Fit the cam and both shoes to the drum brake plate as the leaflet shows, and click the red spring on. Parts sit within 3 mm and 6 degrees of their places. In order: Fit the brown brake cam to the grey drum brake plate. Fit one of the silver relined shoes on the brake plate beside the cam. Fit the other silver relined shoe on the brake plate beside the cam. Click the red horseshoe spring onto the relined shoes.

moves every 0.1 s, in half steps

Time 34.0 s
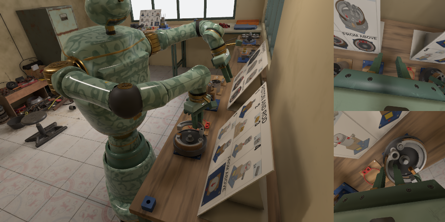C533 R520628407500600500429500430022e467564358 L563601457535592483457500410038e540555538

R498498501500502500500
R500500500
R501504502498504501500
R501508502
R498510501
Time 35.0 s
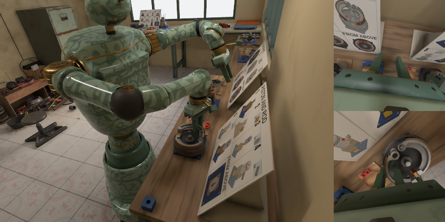C533 R521632407499600499427499432022e467567359 L563601457535592483457500410038e540555538

R497510499
R500510500
R500510500
R498510501
R498510501
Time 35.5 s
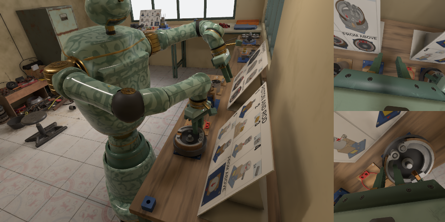C533 R520635407500600499427499432022e467569359 L563601457535592483457500410038e540555538

R498508501
R500508500
hold
hold
R498500501500500500500
hold
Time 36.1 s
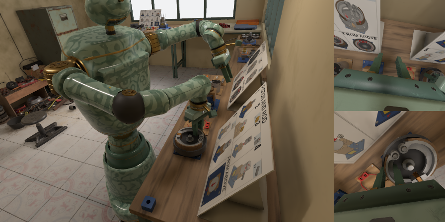C533 R520637407499600499427499431022e467570360 L563601457535592483457500410038e540555538

R498500501500500500516
hold
R500498500
hold
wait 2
R499496498
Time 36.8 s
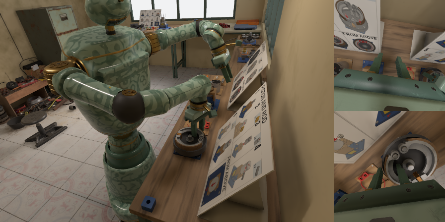C533 R521637407499600499427499431038e467570360 L563601457535592483457500410038e540555538

R499484498
R499470503
R508452512498494494500
R517444525496486491500
R527460535493478486500
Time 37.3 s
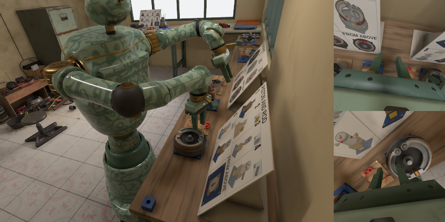C533 R522628409503600498431501428038e469564361 L563601457535592483457500410038e540555538

R534484542491474484500
R536498545490474482500
R535502547489474481500
R535504547489474481500
R535506544489474484500
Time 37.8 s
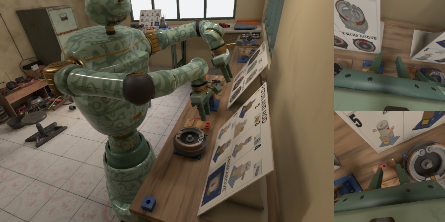C533 R532627421520598491451503413038e474562371 L563601457535592483457500410038e540555538

R530508540490476485500
R524510532491482487500
R514514520494488492500
R506516508
R501510502499498498500
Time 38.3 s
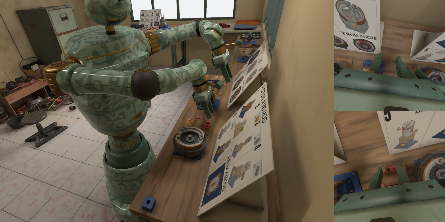C533 R538630428530595488464500407038e477563379 L563601457535592483457500410038e540555538

hold
hold
hold
hold
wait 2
R500508500500500500506
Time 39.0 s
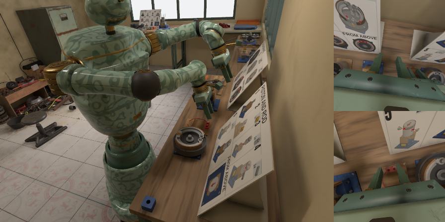C533 R538631428530595488464500407041e477563379 L563601457535592483457500410038e540555538

R500518500
R500532500
R501540497
R499542498
R500534500
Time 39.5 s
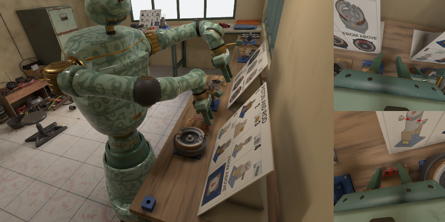C533 R538640428530595488464500407044e477569380 L563601457535592483457500410038e540555538

R498524501
R500514500
R500506500
hold
hold
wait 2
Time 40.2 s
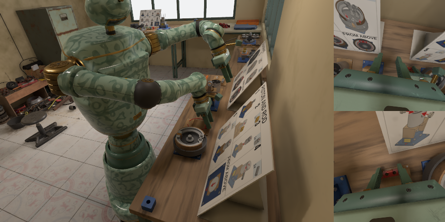C533 R538643428530595488464500407044e477571380 L563601457535592483457500410038e540555538

R497500499500498500460
R497500499500498500460
R500498500500500500471
hold
R498490501
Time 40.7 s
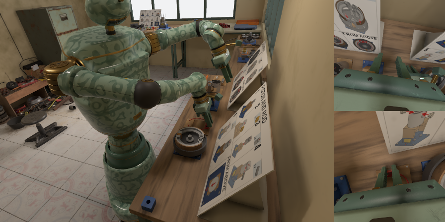C533 R538643428530595488465500406015e477571380 L563601457535592483457500410038e540555538

R498478501
R497456495500502500500
R495432486
R488422472500500500500
R480428450
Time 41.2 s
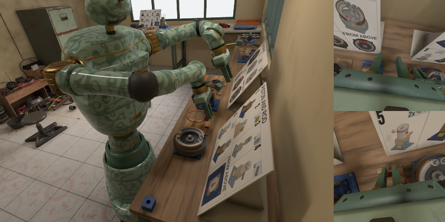C533 R537630425531594488464500407015e476562375 L563601457535592483457500410038e540555538

R474448430
R470472414
R468488408
R466496409
R469504417
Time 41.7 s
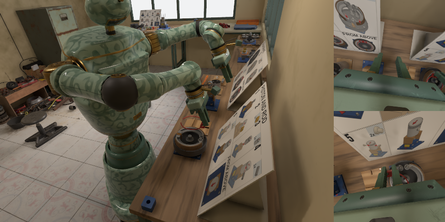C533 R528622401531594488464500407015e465557356 L563601457535592483457500410038e540555538

R475512432500500500500
R482518456
R491520480
R498514494
R499506498
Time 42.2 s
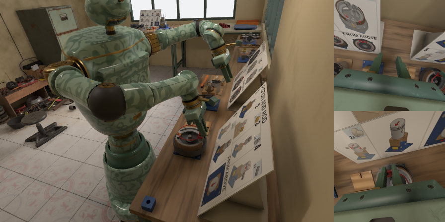C533 R525626393531594489464500407015e458559348 L563601457535592483457500410038e540555538

hold
hold
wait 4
R498502501
R501504502500498500500
R501508502
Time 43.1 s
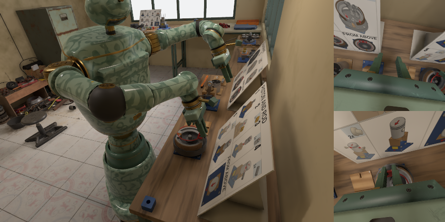C533 R525627393531594489465500406015e459559348 L563601457535592483457500410038e540555538

R500508500
R498508501
R498508501
R498510501
R498510501
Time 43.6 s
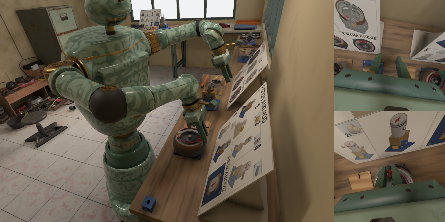C533 R525630393531594489465500406015e459561349 L563601457535592483457500410038e540555538

R498510501
R498514501
R498518501
R498522501
R498526501
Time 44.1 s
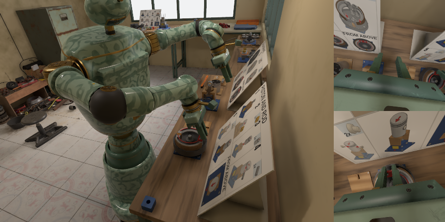C533 R526630393532594488465500406015e459561349 L563601457536592483457500410038e540555538

R502500499500500500500
R500500500501500502500
hold
hold
hold
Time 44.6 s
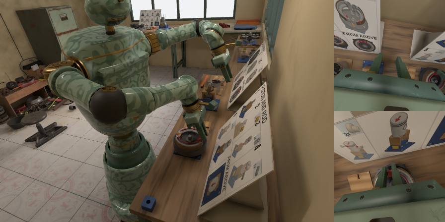C533 R525630393531594488465500406015e459561349 L563601457536592483457500410038e540555538

hold
R498500501
R498496501
R498494501
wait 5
R498496501501500502540
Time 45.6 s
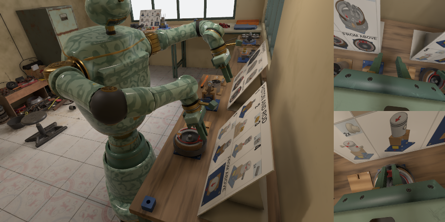C533 R525630393531594488465500406015e459561349 L563601457535592483457500410038e540555538

R498498501501500502540
R498502501501500502530
R498500501500500500500
R497486499
R496468501499500498500
